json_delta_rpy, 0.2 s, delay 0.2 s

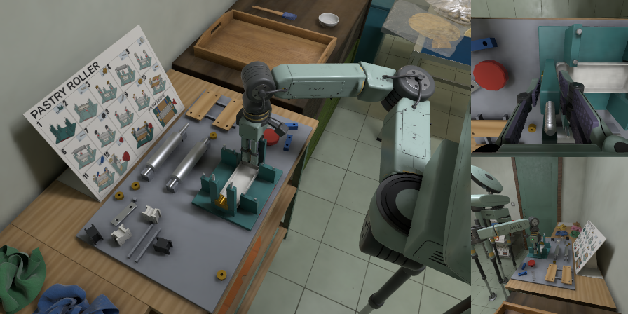R 600 -162 80, 0 0 -100, 0 100 0, 29. Camera 345 428 845, 29 -56 -77, -88 -47 0

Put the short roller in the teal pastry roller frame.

{"arm": {"position": {"x": -0.1, "y": -0.1, "z": 17.9}, "grip": 0.25}}
